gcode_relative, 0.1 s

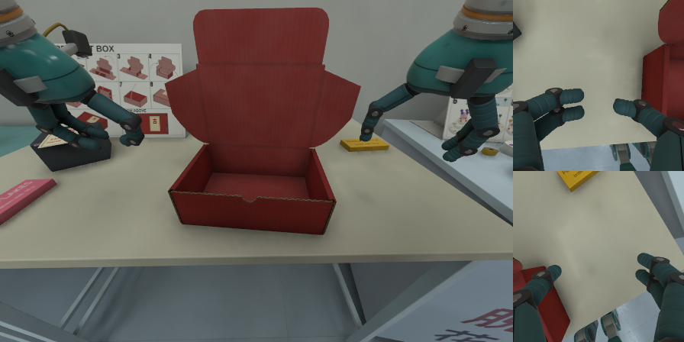R 453 -246 126, 32 -16 -93, -46 -89 0, 97, tips 0 -58 146, 12 57 147, -12 57 147. L 454 233 119, 37 -4 -93, -9 -100 1, 32, tips 0 26 130, 12 -24 130, -12 -24 131. Base. Head 0 35. Camera 196 0 245, 82 0 -57, 0 -100 0

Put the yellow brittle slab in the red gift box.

T1 G91 G1 X6.3 Y-12.8 Z-1.5 A0.3 B0.2 C-4.7 S93.4
T1 M100 (thumb) 0.0 2.3 0.7
T2 G91 G1 X-0.4 Y0.7 Z-0.4 A0.0 B0.0 C0.0 S32.8
